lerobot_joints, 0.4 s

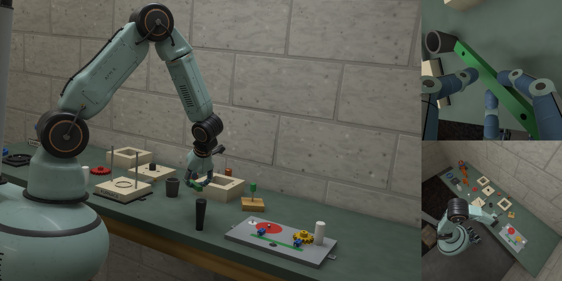R joints 33 27 121 -113 -37 -135, 429 -138 121, 38 35 -85, -61 -60 -52, 24, tips 0 -27 147, 15 8 147, -14 8 147. Torso joints 289. Base. Camera -798 -892 606, 84 49 -23, 51 -86 7
{"j1.pos": 32.9, "j2.pos": 27.0, "j3.pos": 121.2, "j4.pos": -113.0, "j5.pos": -37.5, "j6.pos": -135.5, "grip.pos": 17, "thumb_x.pos": 0.0, "thumb_y.pos": -27.0, "thumb_z.pos": 146.7, "index_x.pos": 14.7, "index_y.pos": 7.5, "index_z.pos": 147.0, "middle_x.pos": -14.4, "middle_y.pos": 8.1, "middle_z.pos": 147.0, "t1.pos": 289.4, "forward.pos": 0.0, "left.pos": 0.0, "turn_left.pos": 0.0}

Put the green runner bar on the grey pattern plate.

{"j1.pos": 34.2, "j2.pos": 23.2, "j3.pos": 124.4, "j4.pos": -108.6, "j5.pos": -29.4, "j6.pos": -125.8, "grip.pos": 7, "thumb_x.pos": 0.0, "thumb_y.pos": -27.5, "thumb_z.pos": 146.7, "index_x.pos": 3.7, "index_y.pos": 6.4, "index_z.pos": 142.4, "middle_x.pos": -2.3, "middle_y.pos": 6.5, "middle_z.pos": 142.2, "t1.pos": 289.4, "forward.pos": 0.0, "left.pos": 0.0, "turn_left.pos": 0.0}
